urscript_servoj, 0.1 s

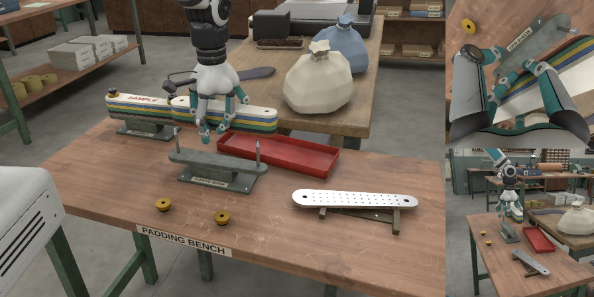R joints 24 38 100 0 42 -7, 565 -220 950, 0 0 -100, 96 -29 0, 104, tips 0 -55 147, 21 -8 151, 36 51 149, -37 51 149, -8 -6 147. Torso joints 753. Base. Camera -136 -369 1333, 83 17 -53, 16 -99 -6
servoj([0.4115, 0.6638, 1.7374, -0.0020, 0.7401, -0.1201])
rq_move(87)
set_thumb([0.000, -0.055, 0.147])
set_index([0.021, -0.008, 0.151])
set_middle([0.036, 0.051, 0.149])
set_ring([-0.037, 0.051, 0.149])
set_little([-0.008, -0.006, 0.147])
set_torso([0.753])
set_base([0.000, 0.000, 0.0000])

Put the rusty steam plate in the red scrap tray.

servoj([0.4195, 0.6800, 1.7016, -0.0053, 0.7538, -0.1243])
rq_move(110)
set_index([0.018, -0.001, 0.149])
set_middle([0.033, 0.041, 0.149])
set_ring([-0.032, 0.042, 0.148])
set_little([-0.006, 0.000, 0.145])
